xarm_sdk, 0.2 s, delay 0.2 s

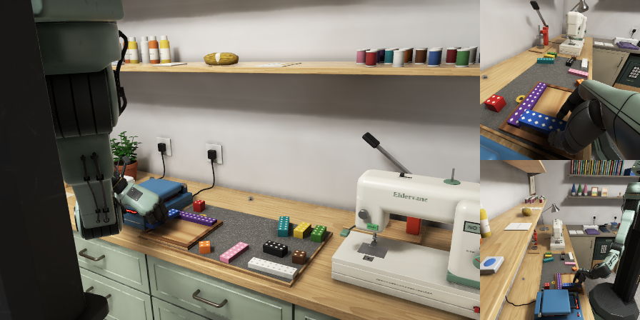R 662 244 66, 50 -6 -86, -22 -97 -6, 16, tips 20 31 149, 21 78 150, 8 54 76, -13 52 67. Base. Camera -400 -419 632, 90 31 -29, 31 -95 -4
arm.set_servo_cartesian([662.2, 243.9, 65.8, -176.0, -29.9, -14.8])
arm.set_gripper_position(119)
arm.move_thumb(19.6, 30.7, 148.8)
arm.move_index(20.7, 77.9, 150.4)
arm.move_middle(8.1, 53.9, 75.9)
arm.move_ring(-13.3, 51.6, 67.4)
base.move(0.0, 0.0, 0.0)

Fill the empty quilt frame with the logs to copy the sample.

arm.set_servo_cartesian([662.1, 242.8, 60.2, -174.7, -30.6, -14.8])
arm.set_gripper_position(8)
arm.move_thumb(20.7, 42.4, 146.0)
arm.move_index(22.3, 66.3, 147.5)
arm.move_middle(8.1, 53.8, 76.1)
arm.move_ring(-13.3, 50.8, 68.0)
